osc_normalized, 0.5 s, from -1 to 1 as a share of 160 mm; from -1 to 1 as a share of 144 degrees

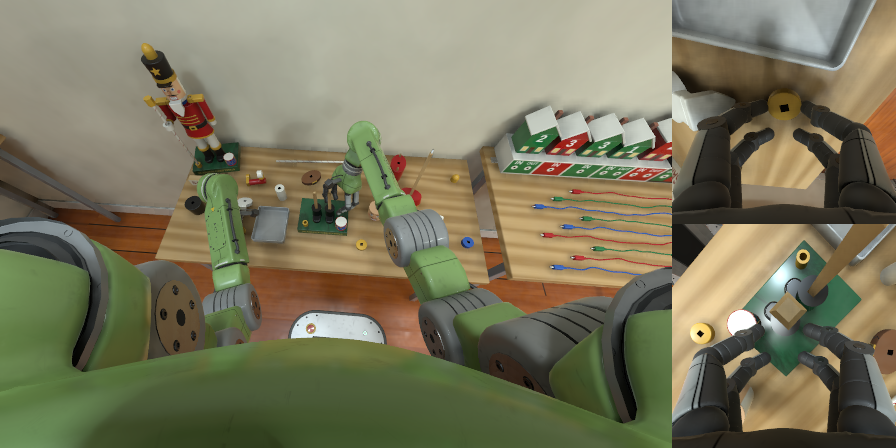R 510 35 79, -24 26 -93, 71 71 1, 42, tips 19 -29 147, 18 29 147, -18 25 146, -18 -25 146. L 412 381 19, -3 20 -98, -98 -18 0, 34, tips 19 25 146, 18 -25 146, -18 -19 145, -18 19 145. Base. Camera 94 6 803, 43 3 -90, 8 -100 0

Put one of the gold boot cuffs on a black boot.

[-0.301, -0.549, 0.070, -0.107, -0.046, -0.094, 0.16, 0.000, -0.039, 0.000, 0.000, 0.031, 0.000, 0.000, 0.044, 0.002, 0.000, -0.044, 0.002, 0.004, -0.008, 0.045, 0.000, 0.000, 0.000, 0.71, 0.000, -0.023, -0.007, 0.000, 0.021, -0.007, 0.000, 0.018, -0.006, 0.000, -0.024, -0.006, 0.000, 0.000, 0.000]
